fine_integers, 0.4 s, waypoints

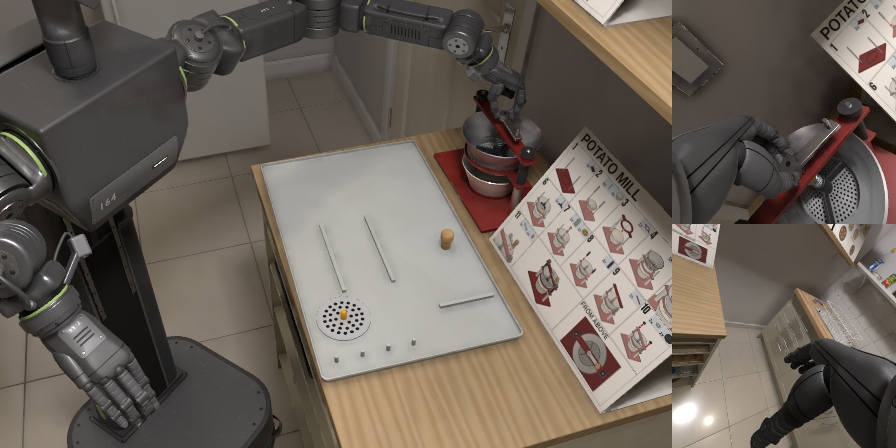R 401 -298 318, 0 0 -100, 100 0 0, 81, tips 13 -10 103, 18 89 104, 3 90 105, -11 90 102, -24 88 86. L 519 635 200, 9 -3 -100, -81 -58 -5, 14, tips 12 -25 104, 20 -52 105, 5 -51 105, -9 -36 47, -19 -35 43. Base. Camera 848 -521 1012, -38 60 -70, 84 54 0
40140,-29839,31824,-22215,-22211,49,8060,1255,-1038,10328,1775,8900,10427,331,8963,10528,-1054,8991,10218,-2366,8785,8576,51914,63544,20000,-27723,14362,-1367,1355,1239,-2529,10404,2010,-5219,10550,536,-5068,10453,-895,-3582,4677,-1852,-3515,4260,0,0,0

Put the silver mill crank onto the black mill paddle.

40112,-29843,31833,-22205,-22203,42,8060,1252,-1034,10329,1776,8898,10428,330,8961,10529,-1056,8989,10218,-2367,8783,8577,52085,63537,19578,-28009,13817,-1345,0,1495,-4334,9745,1798,-4072,10100,460,-4377,10109,-866,-3564,4691,-1818,-3514,4254,2,-6,2
